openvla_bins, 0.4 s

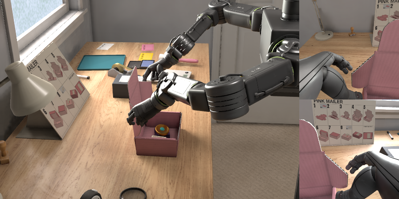R 9 -59 1691, -22 97 -12, -82 -11 57, 48, tips 13 9 105, 20 70 105, 5 70 105, -8 34 55, -18 33 50. L -28 64 1433, -7 50 86, 94 -26 22, 49, tips 12 -8 105, 20 -69 105, 6 -70 105, -9 -34 55, -19 -34 49. Base. Camera 1590, -2 -90 -43

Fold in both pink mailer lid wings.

130 124 140 125 72 110 153 128 128 128 128 128 128 128 128 128 128 128 128 128 128 128 126 135 118 132 177 158 156 128 128 128 128 128 128 128 128 128 128 128 128 128 128 128 128 128 128
